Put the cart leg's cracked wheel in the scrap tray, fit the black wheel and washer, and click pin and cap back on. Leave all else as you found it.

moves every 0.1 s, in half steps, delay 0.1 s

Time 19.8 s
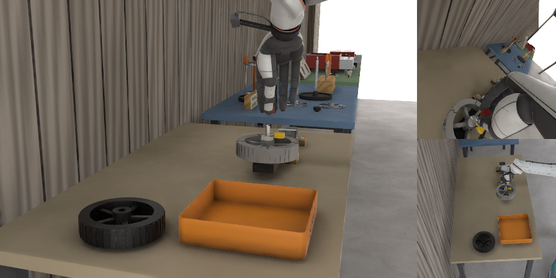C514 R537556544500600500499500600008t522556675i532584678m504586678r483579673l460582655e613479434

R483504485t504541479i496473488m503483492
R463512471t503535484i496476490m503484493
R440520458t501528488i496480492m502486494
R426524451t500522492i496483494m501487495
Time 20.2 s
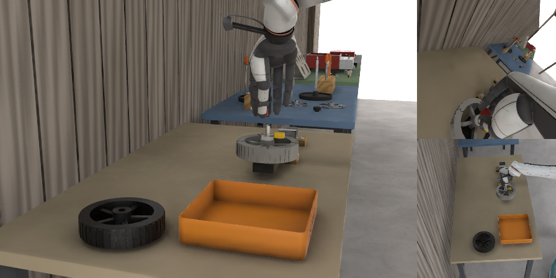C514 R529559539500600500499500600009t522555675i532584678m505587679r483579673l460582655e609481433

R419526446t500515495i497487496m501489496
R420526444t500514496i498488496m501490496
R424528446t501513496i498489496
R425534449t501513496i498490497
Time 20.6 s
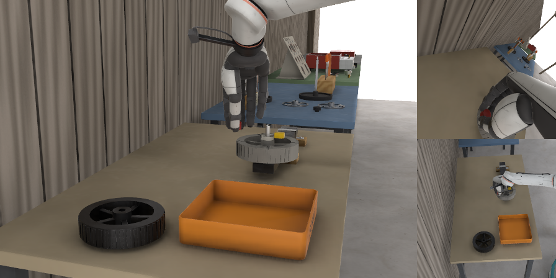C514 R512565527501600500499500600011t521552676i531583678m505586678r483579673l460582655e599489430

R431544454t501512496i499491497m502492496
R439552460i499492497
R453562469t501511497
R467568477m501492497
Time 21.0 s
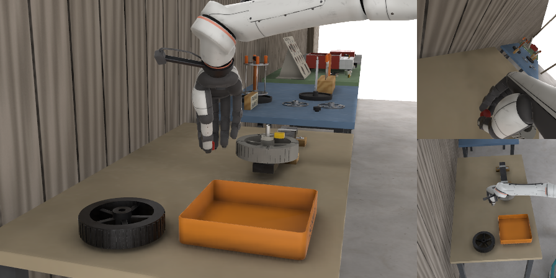C514 R498577518501600500499500600011t521552676i531583678m505586678r483579673l460582655e590499429

R480572486
R491570491i498493498
R499558497
R502538501
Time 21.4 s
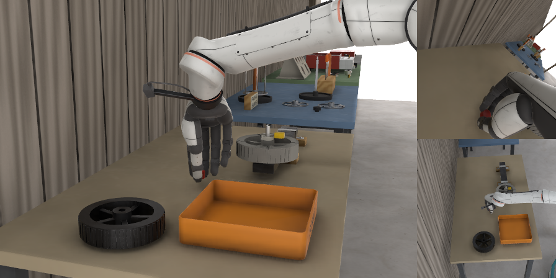C514 R495592516501600500499500600012t521551676i530583678m505586678r483579673l460582655e586505429

R502518501t501511496
hold
R503496499
hold
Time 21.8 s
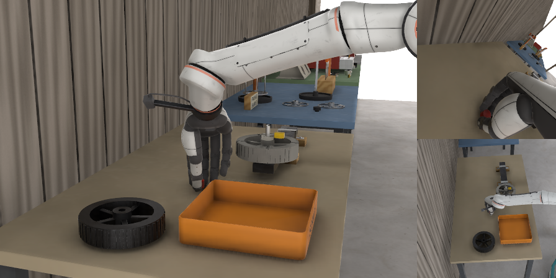C514 R495595516500600500499500600012t521551676i530583678m505586678r483579673l460582655e586506430

Rt501508498i499495498m501494498
Rt500503499i500498499m500498499
R503500499t500499500i500501500m500501500r500501500l500501500
Rt500499500i500501500m500501500r500502500l500502500
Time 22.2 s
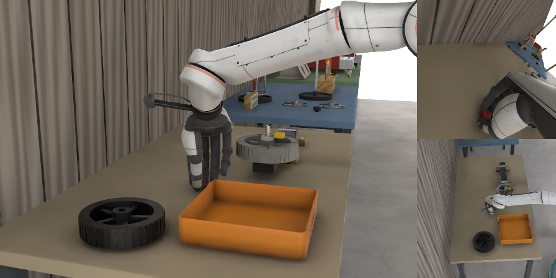C514 R495595516500600500499500600014t521550676i530584678m505587678r483579673l460582655e586506430

Rt500499500i500502500m500502500r500503500l500503500
Rt500498500i500502500m500502500r500503500l500503500
Rt500494500i500506500m500505500r500507500l500507500
Rt500488500i500512500m501510499r500513500l499515500
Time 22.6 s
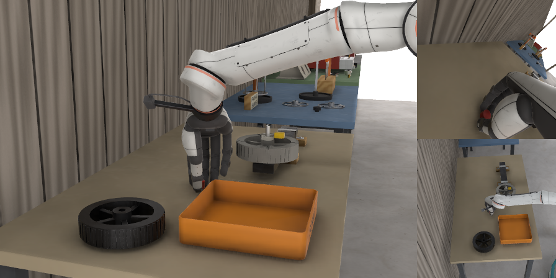C514 R495595516500600500499500600021t521547676i530587678m505590678r482584673l460587655e586506430

Rt501486500i500513500m501511499r500517500l499517500
Rl501512500
R502494501m500503500
R503474499
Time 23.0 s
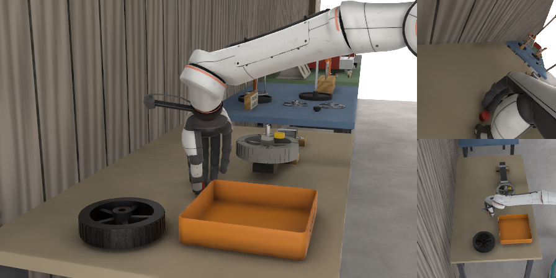C514 R495595516500600500499500600046t522533676i530600678m506601678r482600673l461603655e586506430

R503454499
R503446499
R503456499
R503474499
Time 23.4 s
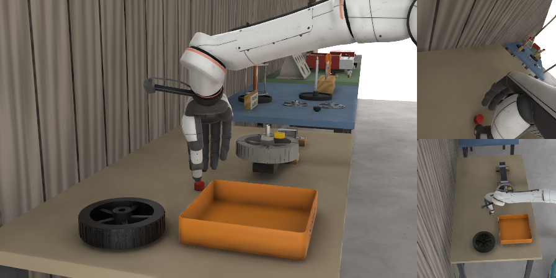C514 R495585516500600500499500600046t522533676i530600678m506601678r482601673l461604655e587502429

hold
R503500499
hold
hold
Rt500495502i499507502m500494497r500499499
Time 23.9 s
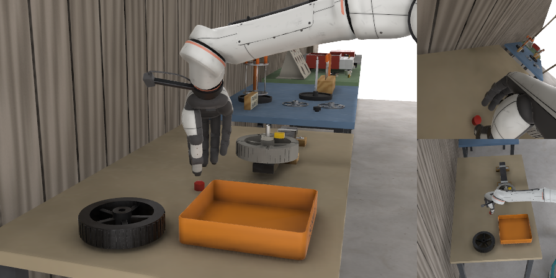C514 R495584516500600500499500600046t522533676i530600678m506601678r482601673l461604655e588502429

Rt499480503i496523503m501477482r501482490l501492499
Rt500465501i494533501m502464456r502462467l506470485
Rt500461497i493535497m502470444r503460440l510452456
Rt501472496i495525495m502487457r502478436l508463441
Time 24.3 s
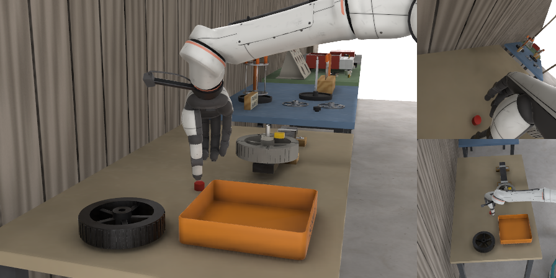C514 R495584516500600500499500600079t521499678i524635680m508564632r485561635l468569636e588502429

Rm501498474r501494464l502487454
Rt500495499l500499478
Ri500501500m500500494r500500497l500502490
Rl500501494
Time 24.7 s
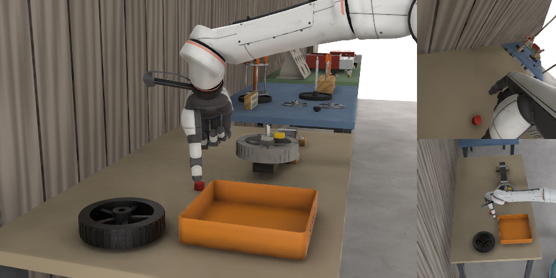C514 R495584516500600500499500600100t521484675i522649676m509562606r486555598l470554589e588502429

hold
R504492500t500504501i500489502r500501497
R509476504500502500500t500510502i500489502
R520460510500504500500t500512501i500489501l501500500
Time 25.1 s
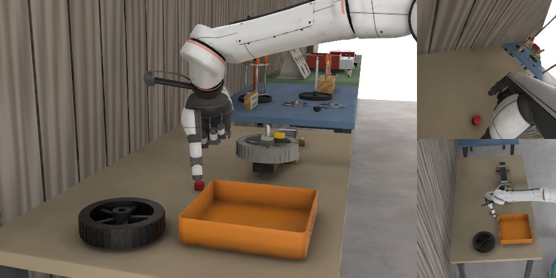C514 R495582517500600500500500600090t521489676i522639678m509562606r486556594l469556585e588502429

R536452517500506500500t500513500i500490500
R551452524500508500500t500510500i500489500
R557456529500510500500t500511500i500489500
R562460532500512500500t500512500i500489500
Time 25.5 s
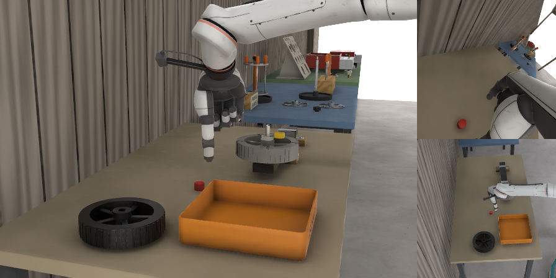C514 R505573522500600500506500600068t521504677i522625678m509562606r486557594l470556585e593494429

R566462534500512500500t500510500i500489500
R571462536500512500500t500510500i500489500
R571464536500512500500t500510500i500489500
R571464536501514498500t500510500i500495500
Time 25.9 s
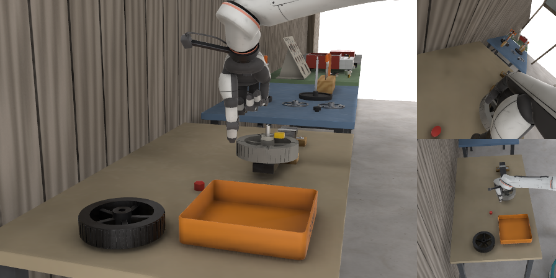C514 R519565529499600500515500599047t521518677i522611678m509562606r486557594l470556585e601487431

R571466536499514497500t500509500i500495500
R569472535499512497500t500501499i500495499m500500499l500500499
R568480535500512500500t500499500i500498500m500501500l500499500
R562492532500512500500t500500499i500499500
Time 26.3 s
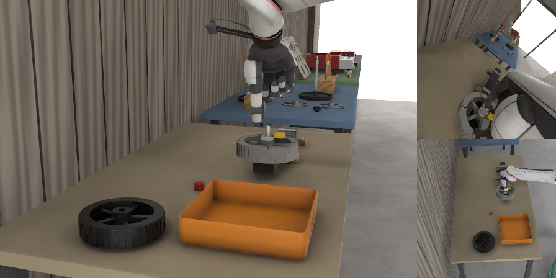C514 R534559537499600500524500597039t522524676i522605678m509562605r486557594l470556584e607483433

R557510529501510498500t500507499i500494499m500500499r500501499l501500499
R542526523501508498500t500503500i499500500m500500501r500501500l501500500
R524540509m500500501
R510546503m500500501r500500501
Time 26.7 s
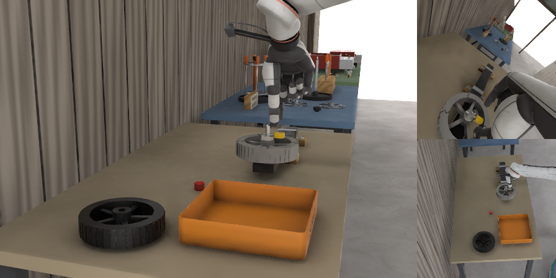C514 R544564542499600500530501595035t521527676i521606678m509562605r486557593l470555584e610482435

R503540499
R503526499
R501512498
hold
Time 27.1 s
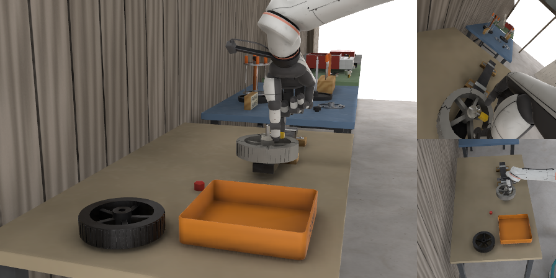C514 R544571542500600500530500595036t521526676i521606678m509562606r486557594l470555585e609483435

hold
R501496498500502500500
hold
hold
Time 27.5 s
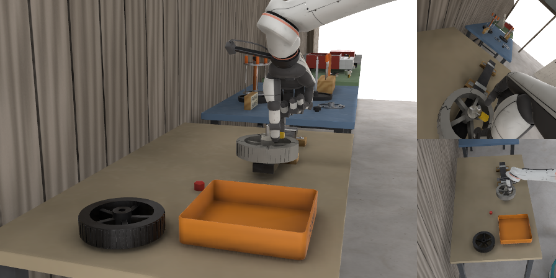C514 R544571542500600500531500595036t521526676i521606678m509562606r486557594l470555585e609483435

R504502497t500505500i500495500
R505504498
Rt500505500i500494500
Rt500504500i500494500
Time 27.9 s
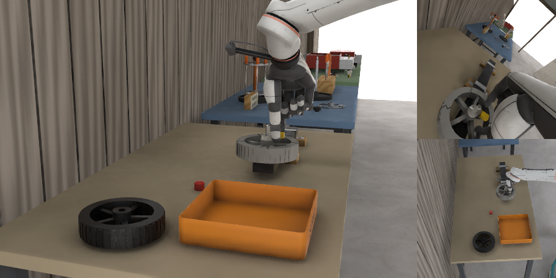C514 R544572542500600500531500595029t521531676i521602678m509562605r486557594l470555585e609483435

Rt500504500i500494500
Ri500494500
Rt500503500i500494500
Rt500504500i500494500
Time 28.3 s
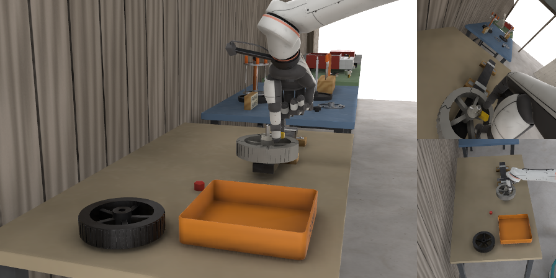C514 R544571542500600500531500595022t522535676i522595678m509562605r486557594l470555585e609483435

Ri500494499
Rt500504500i500494500
Rt500504500i500494500
Rt500504500i500495500
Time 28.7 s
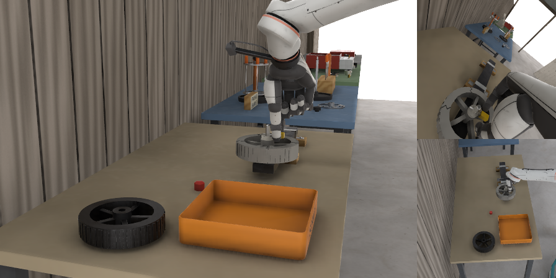C514 R544571542500600500531500595013t522540677i522587678m509562605r486557594l470555585e609483435

Rt500504500i501494500
Rt500504500i501494500
Rt499504500i500494500
Rt500504500i500499499
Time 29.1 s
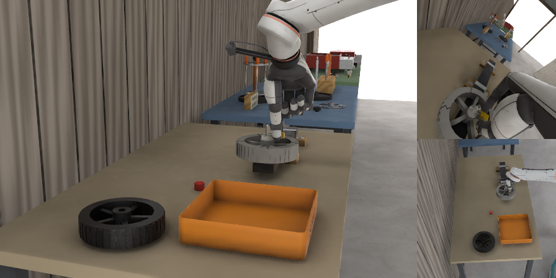C514 R544571542500600500531500595006t522545677i523582679m509562605r486557594l470555585e609483435

Rt500505500
Rt500505500
Rt500505500
Rt500508498i501492498m500500499r500500499
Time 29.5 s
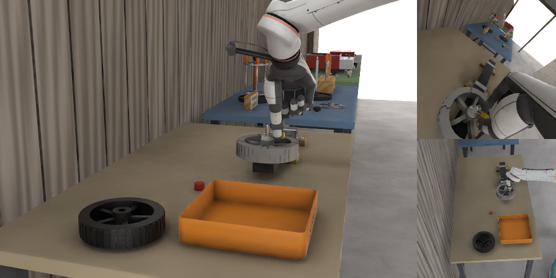C514 R544571542500600500531500595001t522550677i523583678m509562606r486557594l470555585e609483435

Rt503527489i505472488m500500496r500501496l500501497
Rt506545478i509455476m500499495r500500496l501500496
Rt507550473i510450470m500500495r500500496l501501496
Rm500500495r500500496l501501496
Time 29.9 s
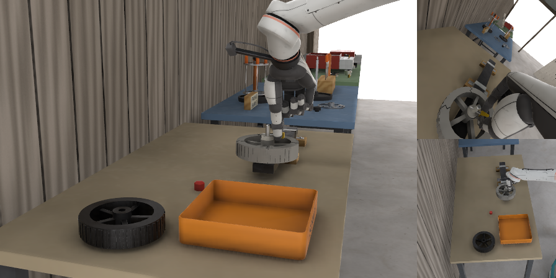C514 R544572542500600500531500595000t522553676i523581678m509562601r486557590l470556581e609483435

Rt507549474m500500496r500500496
R508498497i511449470m500500496r500501496l500501497
R513498495t507548475m500500496r500501496l500501497
R518498495
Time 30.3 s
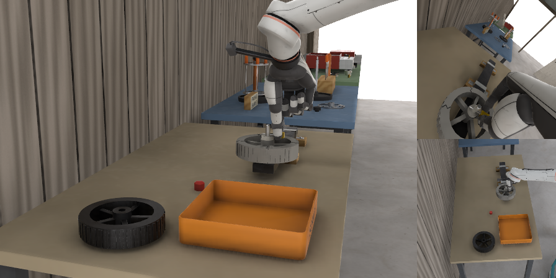C514 R544572542500600500530500595000t522554675i523581678m509562596r486558585l470557577e610482435

R523498493m500500496r499501496l500501497
R528498491
R534498490m500501496r499501497l500501497
R534492490r500502498l500501498
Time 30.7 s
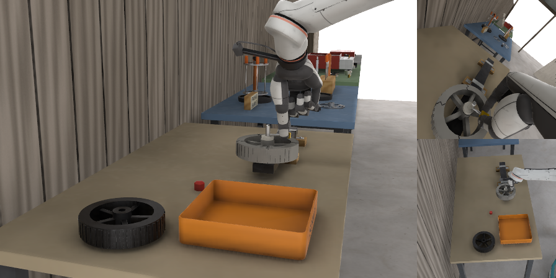C514 R550571541500600500531500595000t521554675i523581678m509563591r486559581l469559573e613479433

R532484489
R524474492
R514470493
R506480496
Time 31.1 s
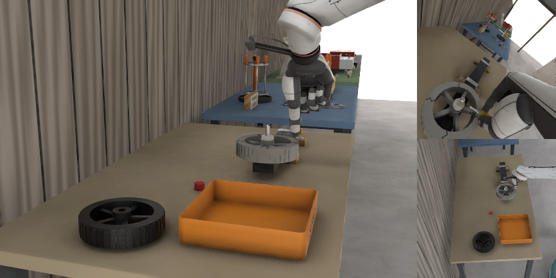C514 R554567539500600500531500595000t521554675i523581678m509563590r486560580l469559572e617475430

R503492499
hold
hold
R505480494t507545477i510451473m500501499r499502499
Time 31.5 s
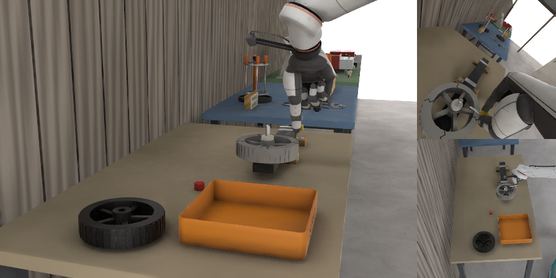C514 R555566539500600500531500595000t521554675i523581678m509563590r486560580l469559572e617475430

R511464485t507539482i509457478m500501498
R526468468t505532486i507463482m500501497r500502498l500501499
R538492454t505526490i506469487m500501497r500502497l500501498
R541518451t504519493i504476491
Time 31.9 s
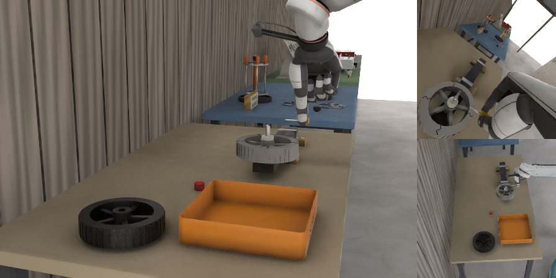C514 R559561533500600500531500595000t521553676i523581678m509565587r486562578l468560571e622469425

R536540457t503512496i503484494
R526562468t502510497i502487495m500499501r500500501l501500501
R517572479t502509498i502489497l501499501
R511576487t502509498i502491497m500499502r500499501l501499502
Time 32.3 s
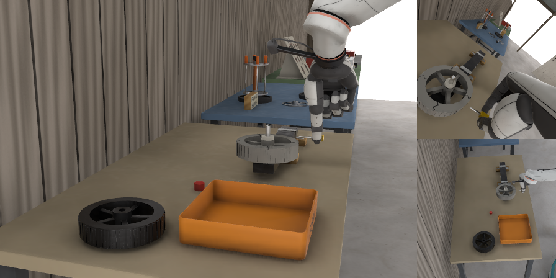C514 R565573526500600500531500595001t521550676i523580678m509564587r486562578l468560571e624466422

R508574493t502508498i501491497
R504570497i501492497r499500501
R504568497
R501552498t501507498
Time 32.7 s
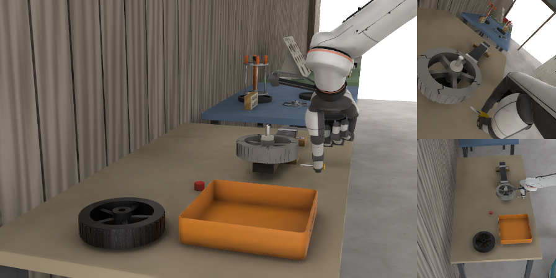C514 R566590525500600499531500595001t522550676i523581678m509564588r485562579l468560572e620470426

R503532499i501493498
R501516498
hold
hold
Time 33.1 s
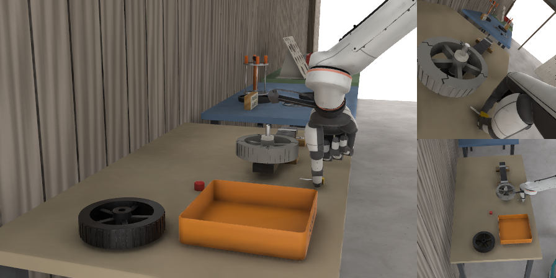C514 R566595525500600500531500595001t522550676i523581678m509564588r485562579l468560572e619472428

Rt501506499
Rt501505499i501494498
Rt500502500i500498500
R503500499t500500499i500501500
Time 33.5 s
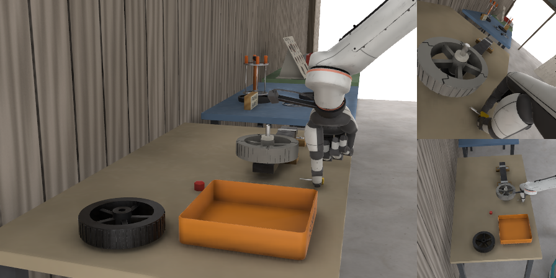C514 R566595525500600500531500595002t522550677i523581678m509564588r485562579l468560572e619472427

Rt500499500i500501500
Rt500498500i500502500
Rt500497500i499502500
Rt500495500i499506500m500499502r500499502l500499502
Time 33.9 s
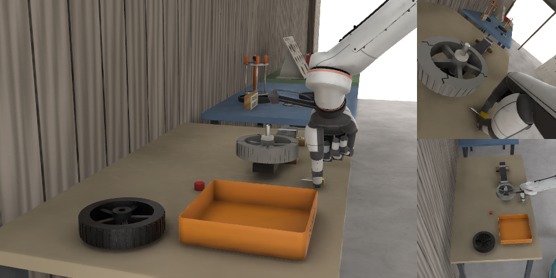C514 R566595525500600500531500595005t522548677i523584678m509564588r485562579l468560572e619472428

Rt500490500i499511500m500500503r500500505
Rt500486500i499516500m500498510r500499506l501498505
Rt500488500i499513500m500499506r500497509l502497508
R501494498m500499510r500497507l501499505
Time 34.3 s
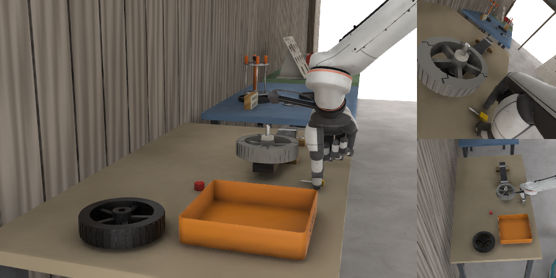C514 R566595525500600500531500595026t521534677i521600678m509562597r485560587l469557578e619472428

R501474498m499500508r500499503l500501504
R501452498r500500503l500500502
R503444499l501500502
R503454499m500500502
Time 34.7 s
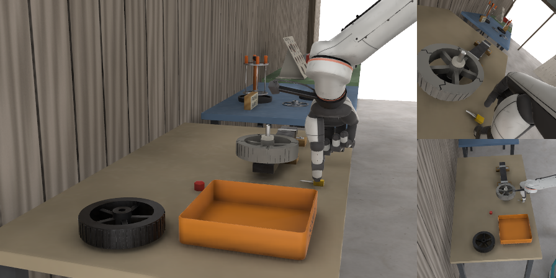C514 R566587525500600500531500595030t521531677i521603678m509562604r486558592l469557582e621469425

R503472499r500499502l501499502
hold
hold
hold
hold
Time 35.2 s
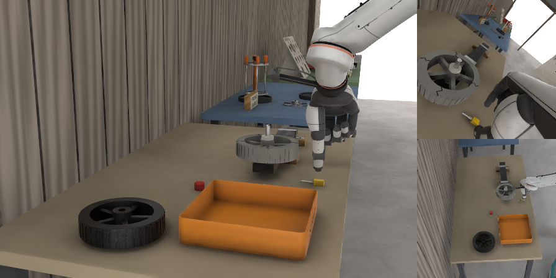C514 R566584525500600500531500595030t521531677i521603678m509561605r486557594l470556584e622468424

Rt500497501i500504500m500501502
Rt500478502i500525497m499505514r500500508l501499502
Rt500448495i501550489m497539546r498515539l501501524
Rt500430479i503565477m496584548r493565563l495529557
Rt499445474i505552474m498608524r494614542l488589553
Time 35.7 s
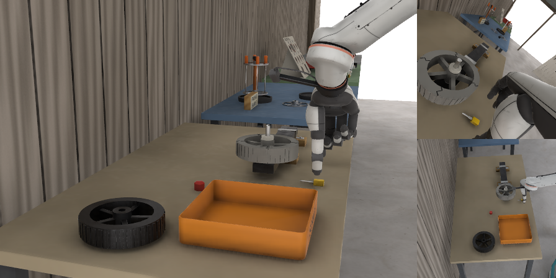C514 R566584525500600500531500595127t522479673i523654667m506601653r483575639l470558615e622468424

Rt498469479i505528482m500577499r499607506l485615509
Rt500488488i506513490m501535492l491584478
Ri504505496m501515493r503522488l499535475
Rt501498497m500508496l501512487
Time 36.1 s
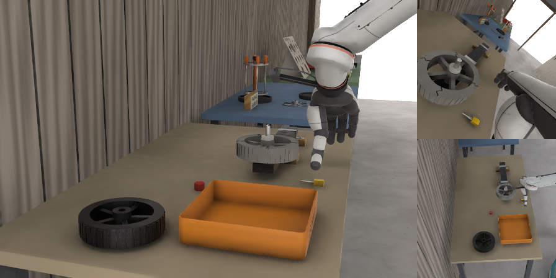C514 R566584525500600500531500595136t521448650i530684648m506680651r482683645l456673624e622468424

R497488501t500506504i500494507m500497506r500496506l504495506
R491470505500498500500t500510509i500488512m500489512r500489512
R475458515500492500500t500512511i500488512m500488512r500488512l503490511
R456458528500486500500t500510509i500487512m500488511r500488511
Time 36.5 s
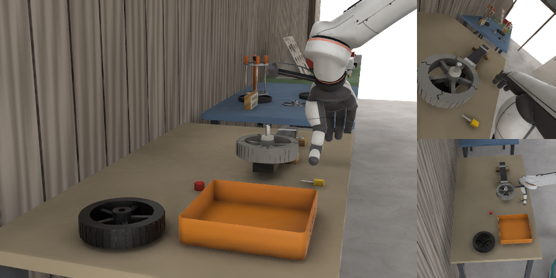C514 R563578527500600500528500596136t521457658i530674658m506674660r482675654l460667630e622468424

R440466538500482500500t500505504i500495504m500494504r500495505l501496504
R430474544500478500500i500495504m500495503r500495504
R427478547502476501500t500501500
R427484547502476501500t500502501i500498502
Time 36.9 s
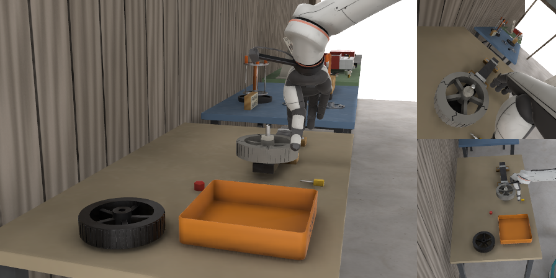C514 R549573536501600499513501599136t521462662i530667665m506666666r483667661l461663634e616475430

R434492541501478503500m500500501
R446502534501482503500
R465516523503488504500t500501500
R483532512t500503501
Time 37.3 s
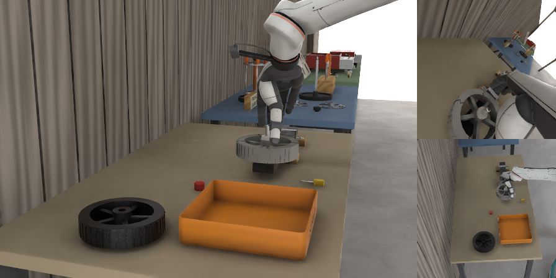C514 R537574544501600499499501600136t521465663i530666666m506667667r483667661l461663634e610483436

R496542503t500501500i500498500m500499500
R501540498t500501501i500499500
R501528498i500501500
hold
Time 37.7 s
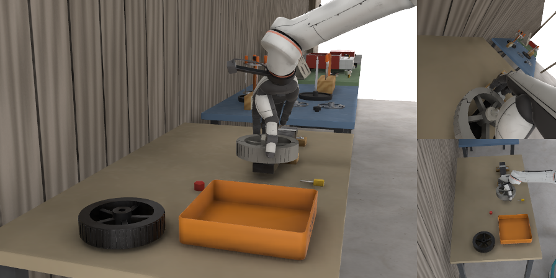C514 R536582544500600500499500600136t521467665i530665666m506666667r483667661l461663634e609486438

R503500499m500501500
hold
hold
R503502499t500505503i500494504m500495504r500496504l500494505
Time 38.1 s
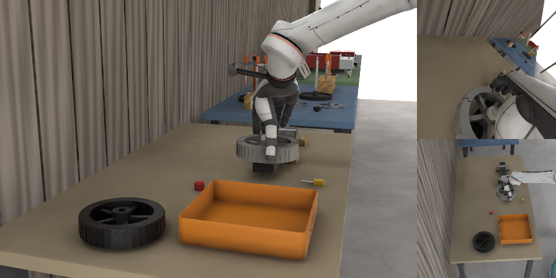C514 R536582544500600500499500600136t521467665i530666666m506666667r483667661l461663634e609486438

R504506500t500506503
Ri500494504m500494504r500495504l500495504
R503500499t500502501i500495503m500494503r500494504l500495504
Rt500501501i500495503m500494503r500494504l500495504
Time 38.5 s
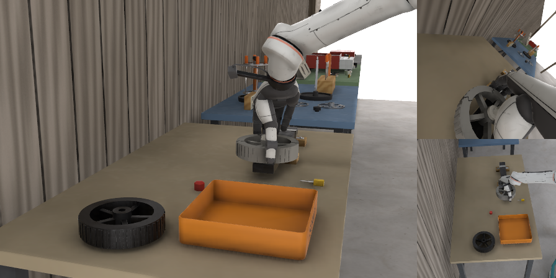C514 R536583545500600500499500600136t521473668i530659671m506659672r483661666l460656639e609486438

Rt500502501i500495503m500495503r500494504l500495503
Rt500503502i500496503m500496503r500494503l500494504
Rt500503502i500501500m500496503r500493503l500493504
Rt500504503i500501499m500495503r500494502l499495503
